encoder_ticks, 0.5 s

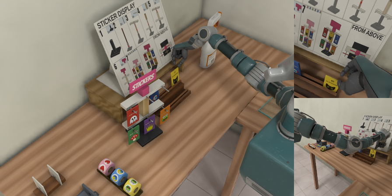R joints 59 34 -27 47 66 -66 -8, 726 -313 160, -4 34 -94, 100 9 -2, 3, tips 15 34 124, 16 60 125, 6 43 74, -10 40 66, -21 40 60. Torso joints 814. Base. Camera -74 661 1209, 50 -48 -72, -70 -72 -1
2715,2439,1737,2581,2798,1292,1957,3,15,34,124,16,60,125,6,43,74,-10,40,66,-21,40,60,814,0,0,2048

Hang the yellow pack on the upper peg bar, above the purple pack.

2689,2435,1743,2576,2801,1314,1942,3,15,34,124,15,60,125,6,43,73,-10,40,66,-21,40,60,814,0,0,2048
